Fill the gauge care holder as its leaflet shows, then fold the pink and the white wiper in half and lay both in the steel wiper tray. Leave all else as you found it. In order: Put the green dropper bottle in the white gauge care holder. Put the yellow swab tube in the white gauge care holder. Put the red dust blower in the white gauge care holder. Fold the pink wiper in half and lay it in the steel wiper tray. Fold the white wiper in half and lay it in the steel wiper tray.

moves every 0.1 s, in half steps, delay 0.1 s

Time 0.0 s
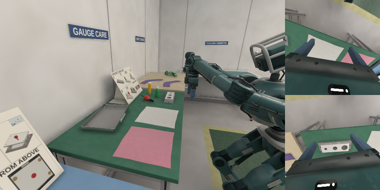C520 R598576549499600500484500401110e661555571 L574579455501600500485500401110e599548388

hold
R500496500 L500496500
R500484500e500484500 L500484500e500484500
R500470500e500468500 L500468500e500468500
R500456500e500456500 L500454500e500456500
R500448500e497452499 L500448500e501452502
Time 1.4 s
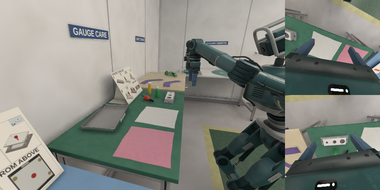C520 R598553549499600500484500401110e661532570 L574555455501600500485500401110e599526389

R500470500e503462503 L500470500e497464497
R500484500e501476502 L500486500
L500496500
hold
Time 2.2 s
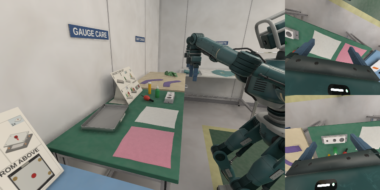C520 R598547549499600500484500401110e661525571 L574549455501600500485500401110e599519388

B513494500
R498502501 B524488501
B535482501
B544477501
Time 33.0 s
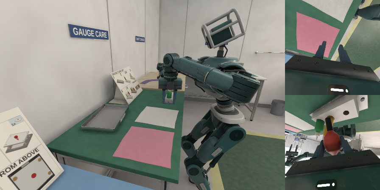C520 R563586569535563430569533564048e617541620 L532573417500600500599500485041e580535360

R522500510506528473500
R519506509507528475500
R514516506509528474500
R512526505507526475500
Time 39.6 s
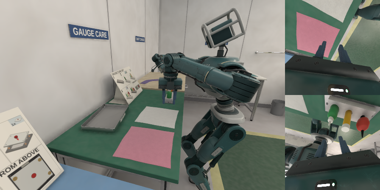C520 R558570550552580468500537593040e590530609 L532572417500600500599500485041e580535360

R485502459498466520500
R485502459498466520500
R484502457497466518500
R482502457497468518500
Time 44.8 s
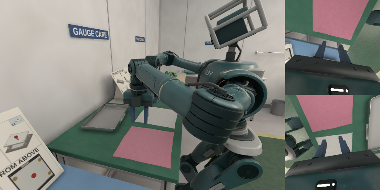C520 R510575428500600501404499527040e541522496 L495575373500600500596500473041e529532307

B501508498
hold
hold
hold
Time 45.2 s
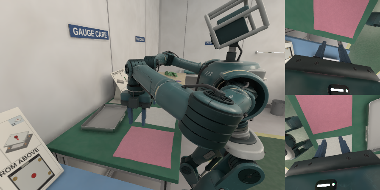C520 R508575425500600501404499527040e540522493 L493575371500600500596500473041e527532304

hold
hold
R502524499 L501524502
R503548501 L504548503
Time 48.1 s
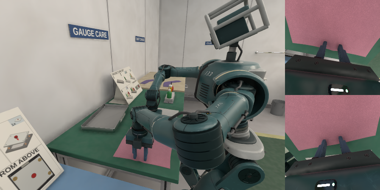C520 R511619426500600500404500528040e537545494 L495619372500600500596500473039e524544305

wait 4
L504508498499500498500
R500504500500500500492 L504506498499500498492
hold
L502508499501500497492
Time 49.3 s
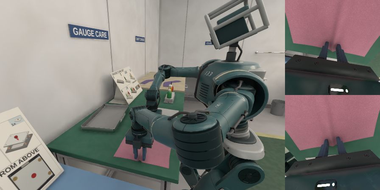C520 R511619426500600500404500528026e538545494 L495619372501600500596499472026e524544306

R501504502500500500492 L502508499499500498492
hold
R498506501502500499495 L499508498499500498495
hold
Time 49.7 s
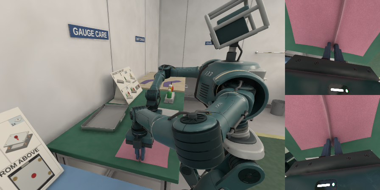C520 R511619426499600500404499528012e538545494 L496619372501600500596499472012e524544306

R500506500499500498497 L502506499500498500497
hold
L499508498
hold
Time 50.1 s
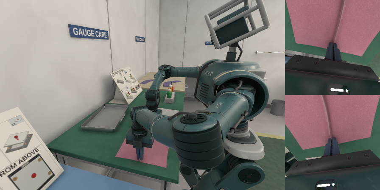C520 R511619426500600500404500528003e538545494 L496619372500600500596500473003e524544306

R498506501500500500497 L499508498499500498497
hold
hold
R495480503 L497480499
R492450502 L494452501502500499500
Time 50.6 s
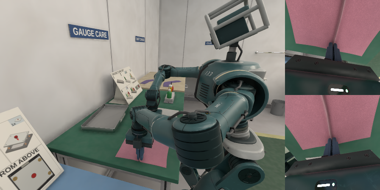C520 R511619426500600500404500528002e538545494 L496619372501600499596499473002e524544306

R488416503 L489418501
R487396504 L488398503
R481388511501500502500 L483388511499500503500
R475392521503500505500 L477392520500500504500e486462518
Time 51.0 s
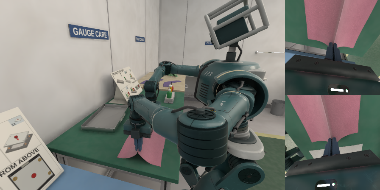C520 R509604427500600500404500528002e538537495 L494605373501600500596499473002e526541304

R463406543503498512500 L468406540501498511500e477460527
R451422564504496518500 L458420560504496518500
R445448583506496522500 L452448579505494524500
R440470591506494526500 L448470590505494529500
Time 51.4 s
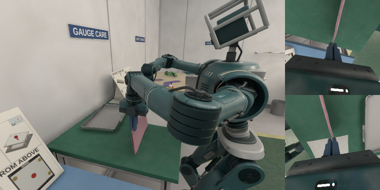C520 R501583435492600501404492527002e542527500 L487584380493600502596507474002e521533310

R435486600508494530500 L447486597506494530500
R437496604507494532500 L448496599506494530500
R439500603508494530500 L448500599507494532500
R438500601508494530500 L448500599507496532500e466490577
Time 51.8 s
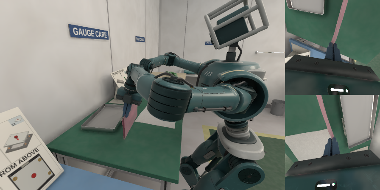C520 R490579452475597505406474523002e549525512 L478580397476597504594524478002e512529324

R437500599506494530500 L447500597507496532500e470490581
R436500598507494532500 L443500594507494532500e475494581
R428500595507494532500 L435500591507494532500
R418500587507496532500 L425502583508496534500
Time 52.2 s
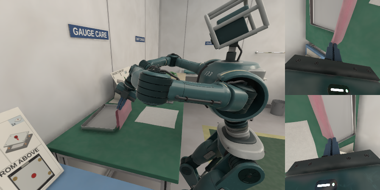C520 R476579476452587508414451516002e557528523 L466580420453588508586548484002e505527342

R406504572507496532500e500518504 L412504567508498534500
R396506560508498534500e487522491 L400506555506498535500
R390508543505498533500 L390510538505498533500
R383510530504500531500 L383510526504498531500
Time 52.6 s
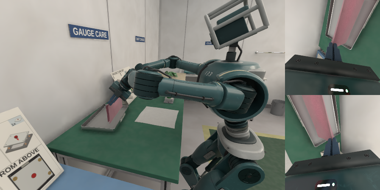C520 R457579492433574510427432511002e557533525 L449580436434574510573567489002e502530357

R383510519504500531500 L381512516504500531500
R387512515505500529500 L385514511503500530500
R408522511503500525500 L406524508503500525500
R437534508502502519500 L436536505502500519500
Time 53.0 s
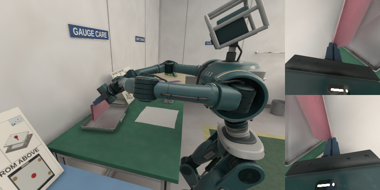C520 R433582497419558511443418508002e548541515 L425582441420558512558581492002e501537367

R477546502500502509500 L477548498500500509500
R512552497498502496500 L510556493498500496500
R537552493496500482500 L535556490497500484500
R547552492495500471500 L546552489496500473500
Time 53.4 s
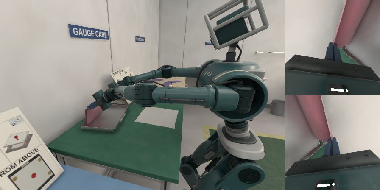C520 R427590498416553512448415508002e545548510 L419591442416553513553585493002e501544371

R553550494497500466500 L551552491495500467500
R556550493496502464500 L553552490493500463500e499500494
R556548493496502464500 L555552489493500463500e498498496
R556548493493500463500e502496504 L555550489494498465500e502506495
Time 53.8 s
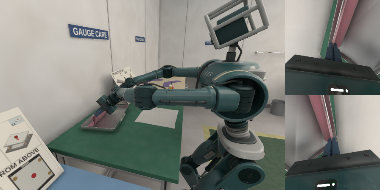C520 R437601496429570511431428510002e546548513 L429602441430570511569571490002e501545369

R556548493493500463500 L555552489494498465500e502512495
R556546491494500465500 L555548489494500465500
R549542492496500469500 L547542491496500469500
R538532495498500477500 L536534491497500475500
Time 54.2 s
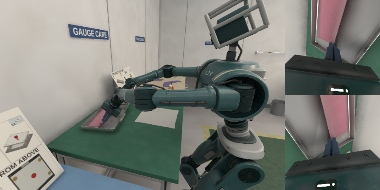C520 R449611495448585507416448512002e547548513 L441611439449585508584552487002e501547368

R522518496499502485500 L519520493
L507508497
L501502497499498498500
R500500500500500500500
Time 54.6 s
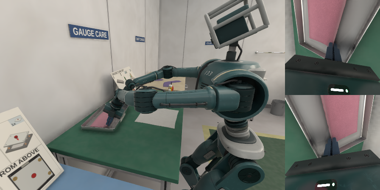C520 R454615494458591507410458513002e547549513 L446616438458591507590542487002e501548368

hold
R499500498500500500516 L498502496498500501516
hold
hold
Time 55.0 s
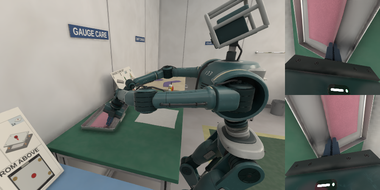C520 R454615494458590507410457513008e547549513 L446616438459591507590542487004e501548368

hold
R501498497 L502498499
R505492497 L505492497
R512484497498498501500 L509484496498500501500
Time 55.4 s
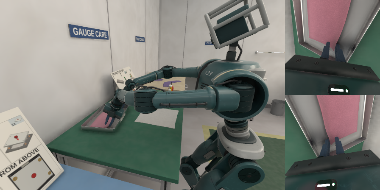C520 R454615494458591507410458513018e547549513 L446616438458591506590542487018e501548368

R516474497 L513474496
R522462496 L521462498
R536446496499502498500 L537446498499500498500
R557436499499502494522 L555436500500500496522
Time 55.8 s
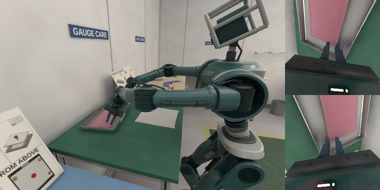C520 R457610493458590506410457512018e549546517 L449611437458591505590542487018e501545366

R580444504497504490500 L571446505497504490500
R599464507496506487500 L586466512496506487500
R610484511496510482500 L592484515496508482500
R611492513495510480500 L595492516495508480500
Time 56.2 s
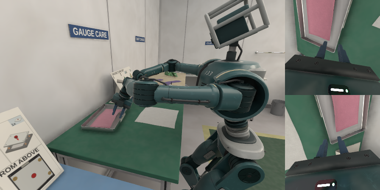C520 R473599494463593505409463516037e558538527 L463600438463593505591537484040e501539362

R614496511496510478500 L595496516494510478500
R615496513494510478500 L596498518495510480500
R617498512494510478500 L596498518497510479500
R615496513494510478500 L596498518494510478500
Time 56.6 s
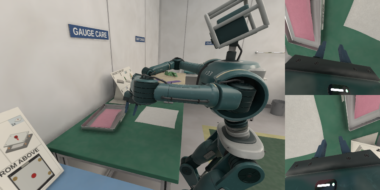C520 R496598496476597504406476523040e570536536 L482599441477597504594524477040e501538364

R614496511496510478500e563490529 L596496518494510478500
R613498512496510478500 L595500516495510480500e502498523
R608514512494508478500 L587514515496508482500
R594530510496506482500 L576528514497506484500
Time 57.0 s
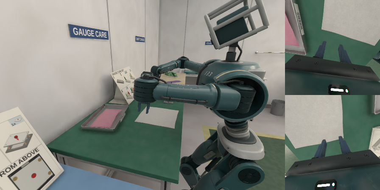C520 R517597498489599502405488530040e584535543 L500598444490599502595510470040e501538368

R563544507496506487500 L552544510497504488500
R532546502 L524548504499502494500
R511532499 L507532501
L502512499
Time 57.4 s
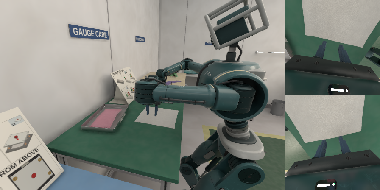C520 R533604500499600499406500535040e592539546 L514606446499600499594501466040e502542372

R500500500
hold
hold
R504520500502500499500 L510520502499502498500
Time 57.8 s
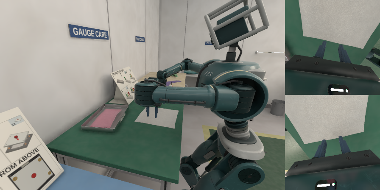C520 R534606500500600499406500534040e592539546 L514607446499600500594500466040e502543372

R508542498 L519540502
R508556498 L517554503499500498500
R504554498 L510552502501500497500
R500540500 L504540500
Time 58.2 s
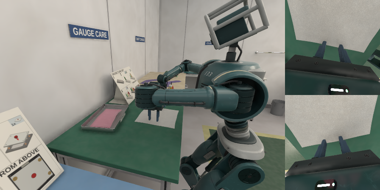C520 R535615500500600500406500534040e592542546 L517615447501600499594499465040e502547374

R500524500 L502524499500500500500
R500510500 L500510500
hold
hold
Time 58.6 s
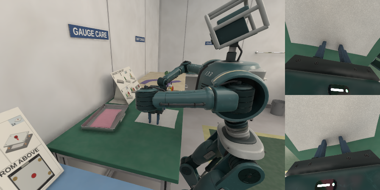C520 R535619500500600500406500535040e591544545 L517619447501600499594499465040e502550374

L500506500
R500506500500500500500 L500506500500500500500
R500506500501500502492 L500506500500500500492
hold
R500504500 L500506500500500500492
R498504501500502500492 L498506501500500500492
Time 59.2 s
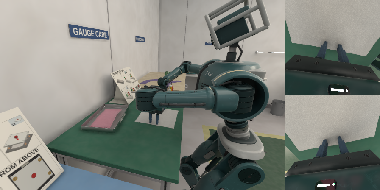C520 R535619500499600501406499534034e591544545 L517619447500600500594499465030e502550374

L498506501500500500492
R498506501500500500492 L498506501500500500492
L500504500500500500492
R498506501500500500492 L500506500500500500492
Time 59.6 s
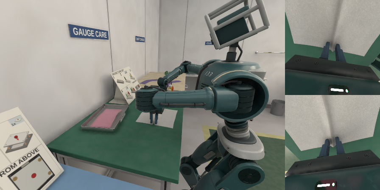C520 R535619499499600501406499535020e591544545 L517619447500600500594500465017e502550374

L499506498500500500493
R498504501500500500495 L499506498500500500495
L497506499499500498496
R498506501500500500497
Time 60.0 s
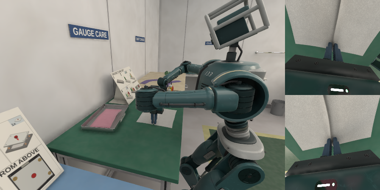C520 R535619499499600501406499535008e591544545 L518619447500600500594500465004e502550374

L497506499500500500497
R499506503500500500497
hold
hold
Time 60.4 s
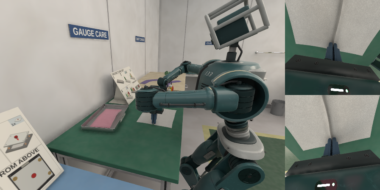C520 R535619499499600501406499535002e591544545 L517619447501600500594499465002e502550374

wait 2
R496478502 L496480500
R492448502 L492450502
R487416502 L490414503
R486398503 L487396500
